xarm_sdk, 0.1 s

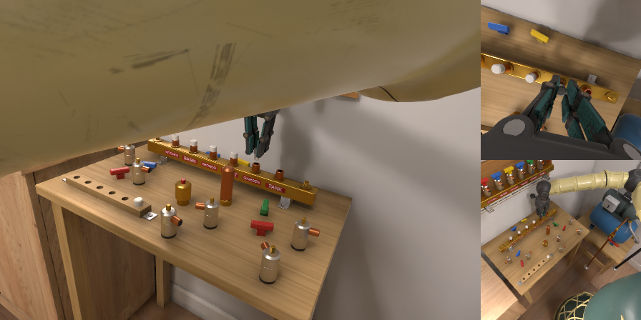R 798 34 883, 12 3 -99, 28 -96 0, 15. Camera 283 -379 1131, 68 61 -40, 70 -71 9
arm.set_servo_cartesian([798.1, 33.8, 883.2, 180.0, -6.9, 16.2])
arm.set_gripper_position(117)

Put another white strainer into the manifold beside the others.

arm.set_servo_cartesian([798.3, 33.6, 880.9, 180.0, -6.8, 16.2])
arm.set_gripper_position(67)
